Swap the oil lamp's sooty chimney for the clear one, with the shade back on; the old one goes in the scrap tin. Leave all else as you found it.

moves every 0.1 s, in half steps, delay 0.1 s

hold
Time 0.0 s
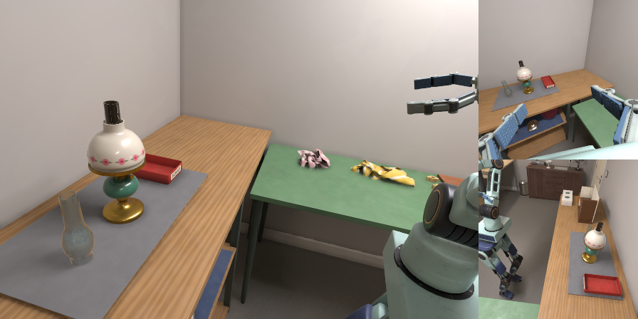C527 R604530410423534555550479584138e599500308

Re493498508
Re482494517
hold
hold
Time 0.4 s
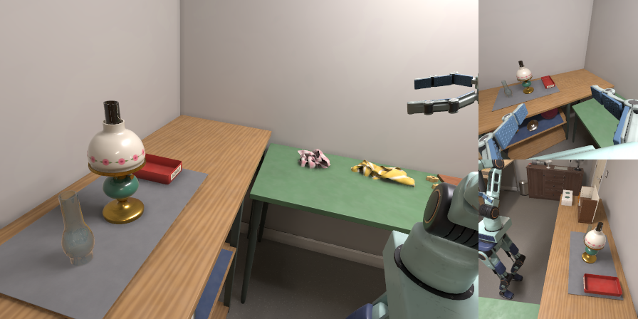C527 R604530410424534555550479584138e596499310

hold
B502500500
B512502500
B527504500
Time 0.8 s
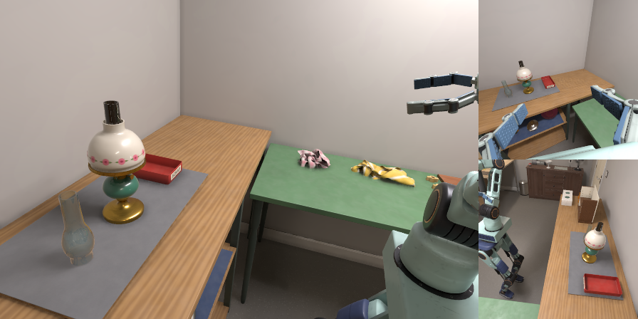C527 R604530410423534555550479584138e596499310

B541505500
B550506500
B553507500
B548507500
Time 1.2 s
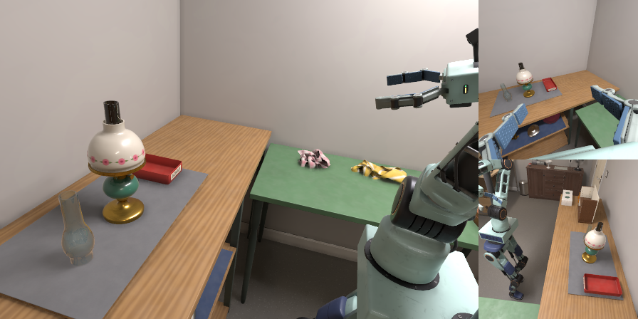C527 R586530415423534554550479584138e581499314

B536505500
B520503500
hold
hold
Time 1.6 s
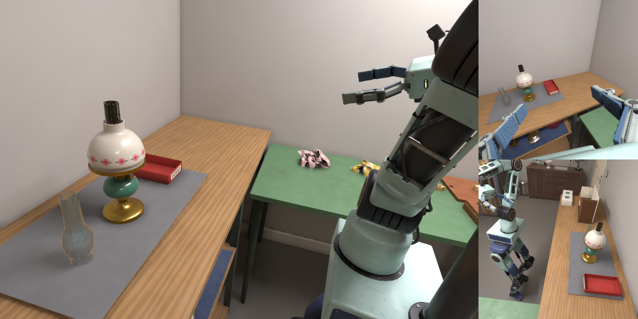C527 R572530418424534555550479584138e564499318

hold
hold
hold
hold
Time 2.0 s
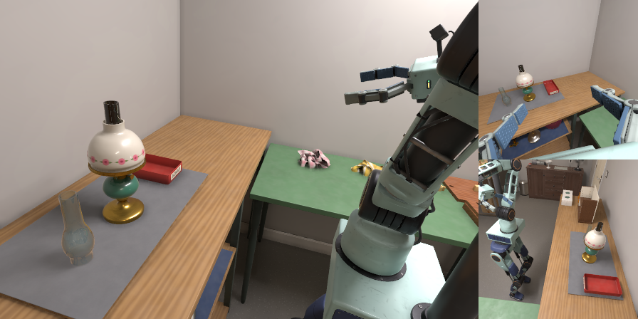C527 R573530418424534555550479584138e565499318

R491500499505498496500
R478502501508494491500
R457504502516488482500
R438506502525482473500
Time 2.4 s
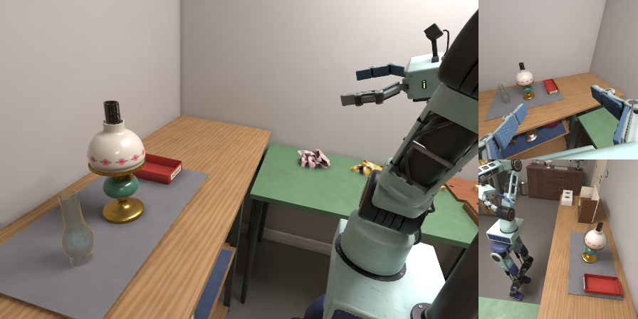C527 R568531418424537553544469584138e564501315

R420508501531478467500
R406508502537474462500e492536460
R398510502539470458500e497532466
R397510504541466459500e508522472
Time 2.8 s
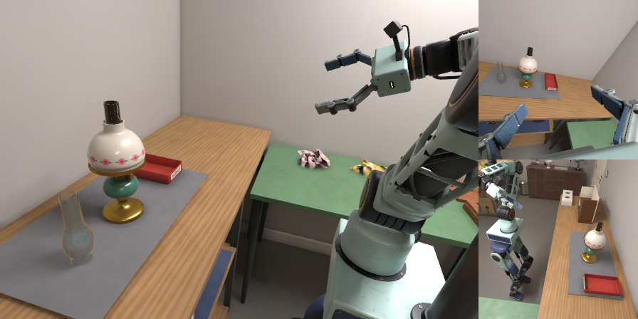C527 R548533419425546549514440578138e563508306

R400508503539466463500e514514480
R401508501539464463500e514506488
R400510500539462463500e514498497
R400510503540462465500e513490506
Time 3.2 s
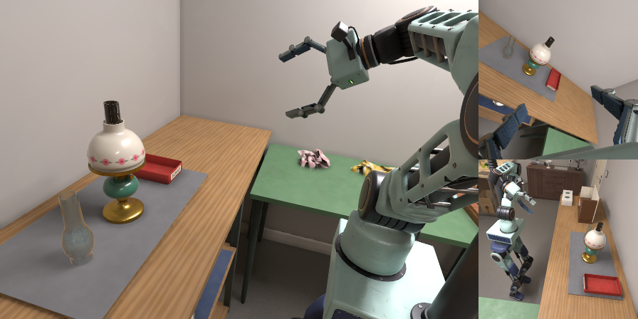C527 R527535420428555543474422556138e566509304

R399510505538460467500e512484514
R400508503537460466500e510478522
R400508503537458466500e507472530
R400508503537456469500e502468539
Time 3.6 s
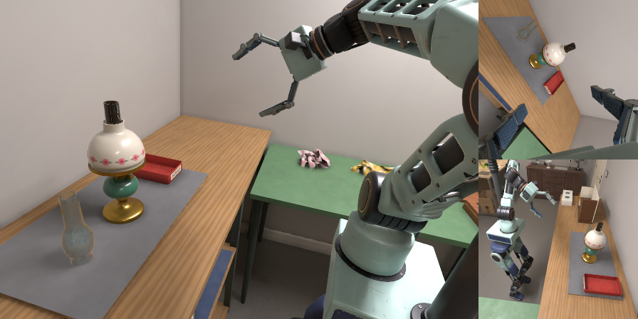C527 R505537421432563537440423521138e568504309

R400510503536456471500e498466546
R403510502535456470500e494466552
R403508502534454471500e490466559
R402508504534452471500e485466568
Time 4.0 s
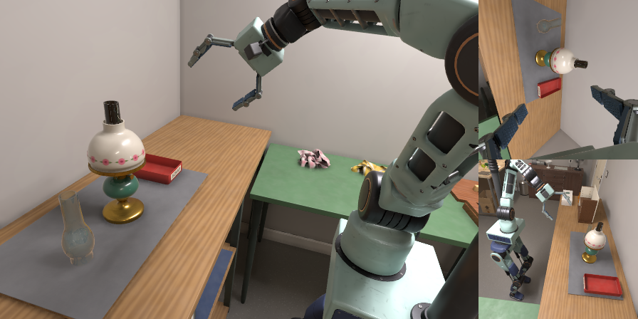C527 R484540421436571531423440479138e566497321

R401510506534450471500e479468574
R401510506533450473500e474472578
R402506504532450475500e467480578
R404504505531450476500e452492572
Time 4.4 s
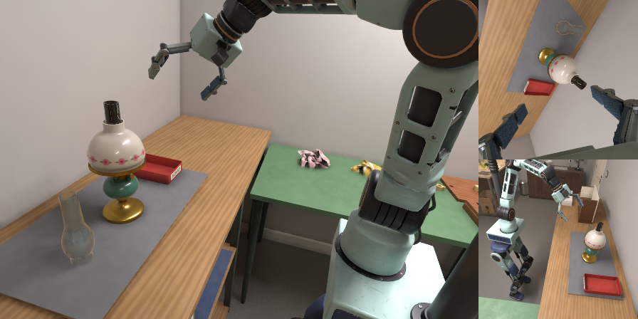C527 R462542422443578526428468438138e560491337

R402506504530448478500e432508562
R403514507529450480500
R404530508525456482500
R409548511518464485500
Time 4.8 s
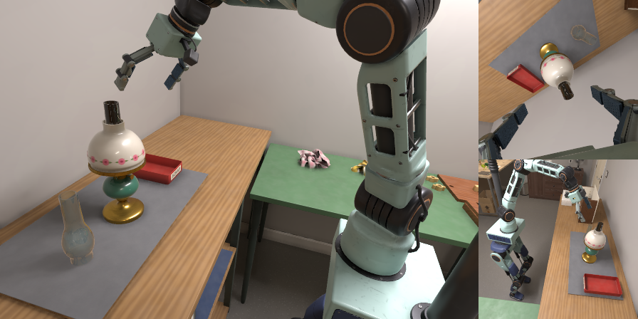C527 R441546423448583522453493412138e542496349

R421566518511476493500
R434574521505488499500
R450566517502496501500
R464554513
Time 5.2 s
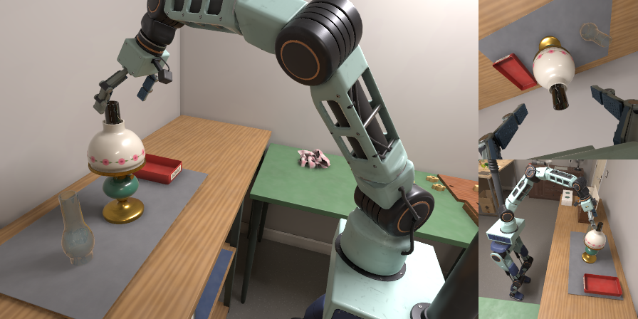C527 R427561427450584520463500407138e527506355

R475540511
R483528509
R491514504
hold
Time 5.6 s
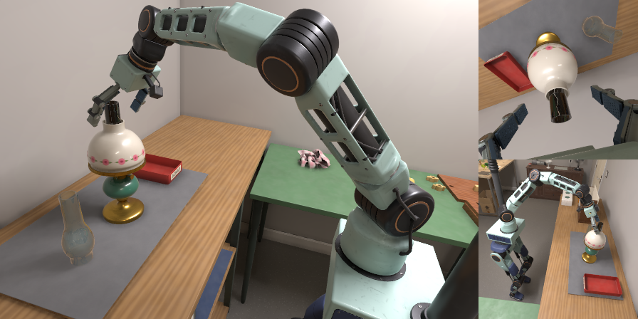C527 R423568429450584520463500407138e523509356

hold
hold
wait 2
R499506502500500500460
R496512502500500500460
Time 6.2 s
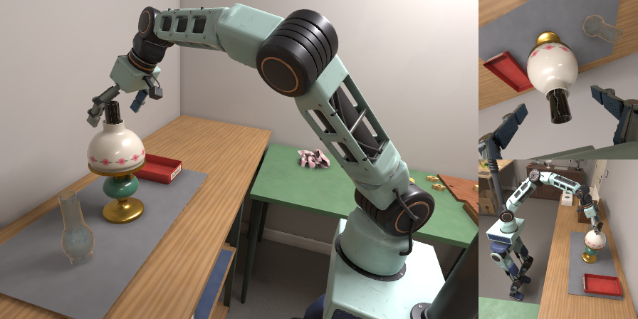C527 R423568429449584520463500407138e523509356

R495514504500500500460
R495514504500500500460
R497510501500500500460
R498504499500498500465
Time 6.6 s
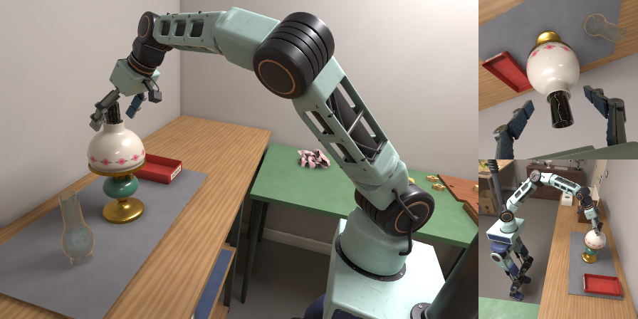C527 R422571430449584520463500407101e522510356

hold
R502500501500500500460
R500500500500500500460
R500500500500500500460
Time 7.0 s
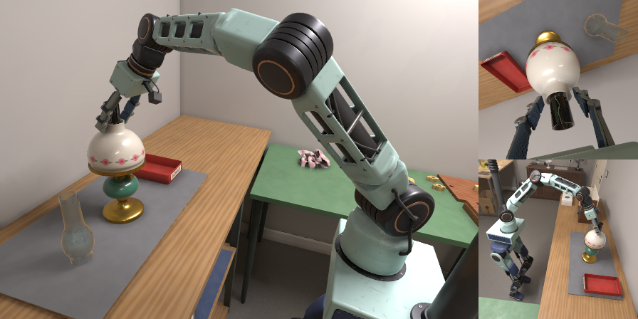C527 R422571430449584520463500407062e522510356

R500500500500500500460
R500500500500500500490
R500500500500500500490
R500498500500500500490
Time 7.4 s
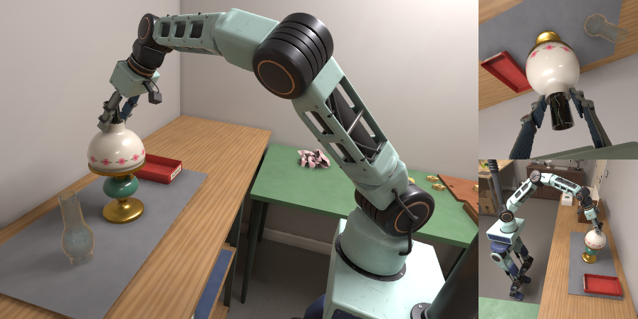C527 R422571430449584520464500407056e522510356

R500488500
R500472500
R502444501
R503420499
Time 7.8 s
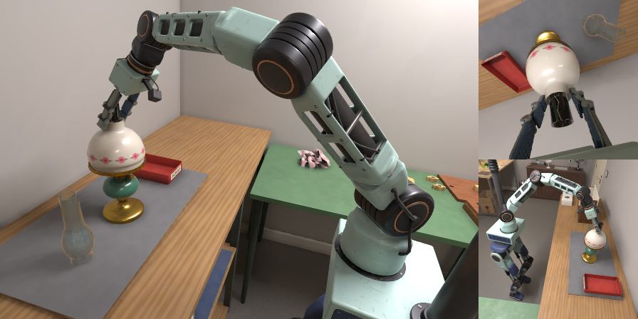C527 R422567430450584519464500407056e523510357

R503404499
R502396501
R502394501502500501500
R505394503
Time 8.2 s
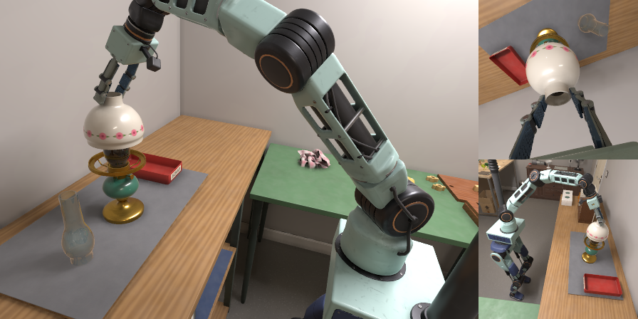C527 R422547430450584519463500407056e523509363

R515396507501502503500
R530406516501504503500
R552426529501508503500
R573448542499512502500
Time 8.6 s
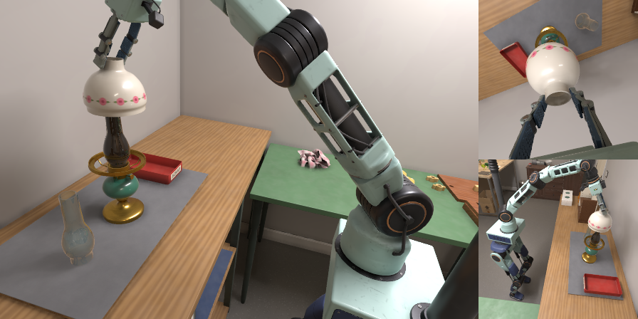C527 R425527431450584521462500408056e524508371

R587472550500516500500
R590496552500516500500e549460469
R588520548500516500500e552460464
R584538546500514500500
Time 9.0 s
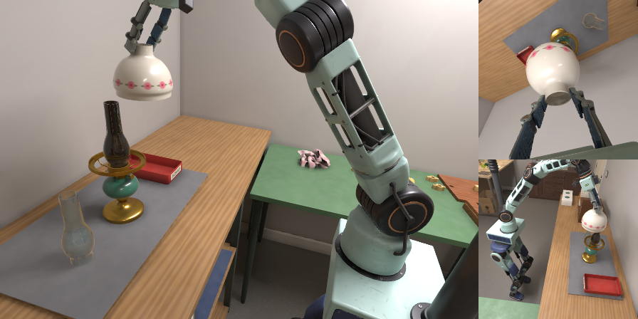C527 R442521442451584526452500412056e533501368

R568560539501512498500
R551580528499510497500
R529594518
R515600509
